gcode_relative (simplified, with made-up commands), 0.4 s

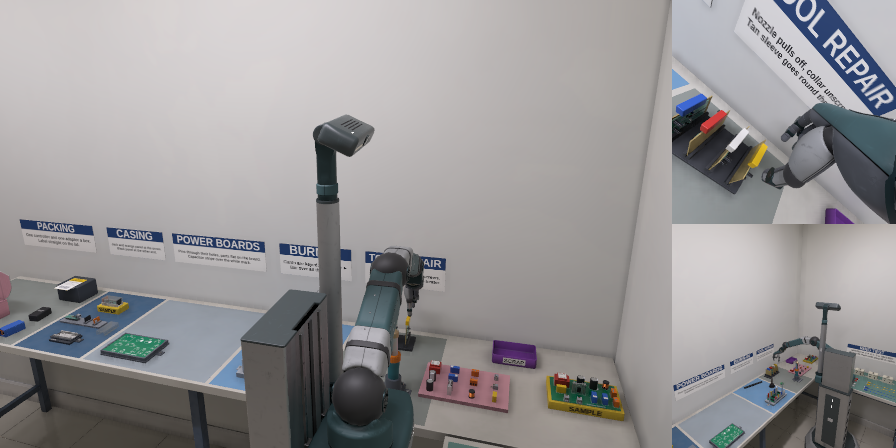R 32 754 147, 0 0 -100, -1 100 0, 33, tips 15 13 125, 15 80 126, 6 43 74. Base. Camera 319 -878 969, -31 90 -29, 95 32 -3

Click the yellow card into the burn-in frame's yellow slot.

G91 G1 X-1.2 Y0.1 Z-14.5 A0.0 B0.0 C0.0 S33.4
